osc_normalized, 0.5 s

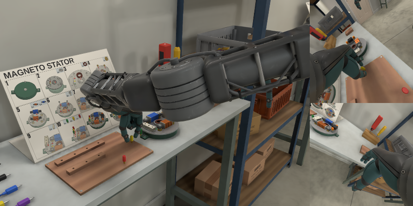R 384 -30 109, 0 0 -100, 100 0 0, 86, tips 15 -4 125, 24 97 125, 6 98 125, -10 40 66. L 555 388 34, 0 0 -100, -11 99 0, 10, tips 15 -29 125, 15 -64 125, 6 -43 75, -10 -40 66. Base. Camera -139 861 529, 70 -58 -41, -63 -77 1

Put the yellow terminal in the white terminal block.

[0.000, 0.000, 0.000, 0.000, 0.000, 0.000, -0.80, 0.000, 0.000, 0.000, 0.000, 0.000, 0.000, 0.000, 0.000, 0.000, 0.000, 0.000, 0.000, 0.000, 0.000, 0.000, 0.000, 0.000, 0.000, 1.00, 0.000, -0.047, 0.002, 0.003, 0.048, 0.000, 0.000, 0.000, 0.000, 0.000, 0.000, 0.000, 0.000, 0.000, 0.000]
